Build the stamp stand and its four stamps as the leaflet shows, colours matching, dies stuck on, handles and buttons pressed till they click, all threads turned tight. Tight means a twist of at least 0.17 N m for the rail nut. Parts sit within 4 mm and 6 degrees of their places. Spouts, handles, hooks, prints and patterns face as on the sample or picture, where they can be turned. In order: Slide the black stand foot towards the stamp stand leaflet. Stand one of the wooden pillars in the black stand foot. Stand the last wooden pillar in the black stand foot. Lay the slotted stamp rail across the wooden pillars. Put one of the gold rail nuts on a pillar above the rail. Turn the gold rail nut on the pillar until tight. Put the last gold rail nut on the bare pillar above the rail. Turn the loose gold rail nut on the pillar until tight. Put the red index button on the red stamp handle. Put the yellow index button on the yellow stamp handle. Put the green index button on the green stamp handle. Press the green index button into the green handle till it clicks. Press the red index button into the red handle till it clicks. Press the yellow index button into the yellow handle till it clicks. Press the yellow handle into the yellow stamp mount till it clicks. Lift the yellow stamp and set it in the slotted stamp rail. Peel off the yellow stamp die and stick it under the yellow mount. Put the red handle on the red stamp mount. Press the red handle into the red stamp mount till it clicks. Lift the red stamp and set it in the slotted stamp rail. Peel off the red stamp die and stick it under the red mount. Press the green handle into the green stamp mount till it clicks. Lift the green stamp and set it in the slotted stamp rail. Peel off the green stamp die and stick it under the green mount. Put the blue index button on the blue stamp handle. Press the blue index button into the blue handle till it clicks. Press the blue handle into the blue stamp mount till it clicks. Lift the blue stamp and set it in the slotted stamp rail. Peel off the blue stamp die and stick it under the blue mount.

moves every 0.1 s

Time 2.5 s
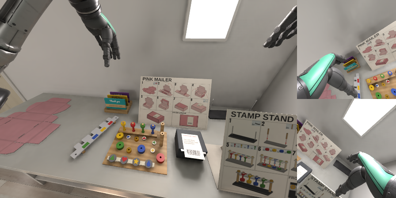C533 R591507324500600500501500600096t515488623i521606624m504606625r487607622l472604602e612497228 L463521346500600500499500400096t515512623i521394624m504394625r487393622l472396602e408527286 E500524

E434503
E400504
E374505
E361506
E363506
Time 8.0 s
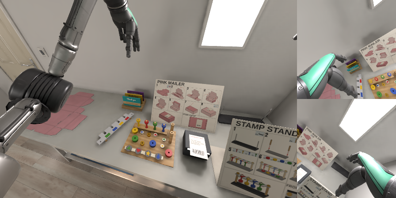C536 R605507319500600500515500599096t515488623i521606624m504606625r487607622l472604602e611494220 L482521359500600499485499401096t515512623i523394624m506394625r490460567l479461561e429534306 E509531

L497501499500499500500l501500498
L492503498500497500500e490501498
L483506496500493500500e481499496
L473510494500488501500l500499499e468499491
L464513492500484500500e460498487
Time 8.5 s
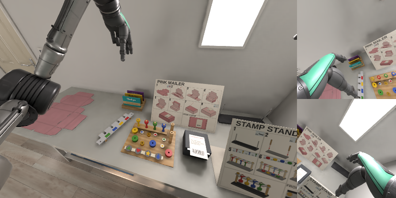C536 R605507319499600500515500599096t515488623i521606624m504606625r487607622l472604602e611494220 L473524357499600500498500400096t515512623i523394624m506394625r490460566l479461560e421534304 E509531

L459516490500482500500e457498483
L457517490500481500500e461499482
L457516490500481500500e462498479
L457517490499482500500e465498478
L457516490500482500500e467497476
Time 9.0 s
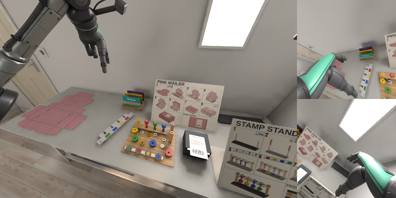C536 R605507319499600500515500599096t515488623i521606624m504606625r487607622l472604602e611494220 L451534352500600500531500405096t515512623i523394624m506394625r490460566l479461559e400534294 E509531

L457517490500481500500e469499475
L457517490500481501500e472499475
L457518490499481501500e475499475
L457517491499481500500e478498475
L457516491500481500500e480499475
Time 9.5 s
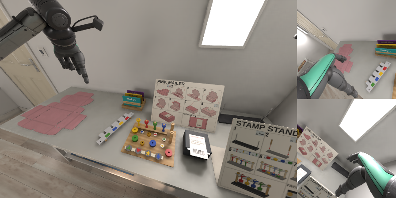C536 R605506319500600500515500599096t515488623i521606624m504606625r487607622l472604602e611494219 L428543346500600500562500421096t515512623i523394624m506394625r490460566l479461559e386533280 E509532

L458517490500481500500e482502476
L457518490500481500500e484502476
L457517490499482500500e486502477
L457517490499482501500e487501477
L457518490500481501500
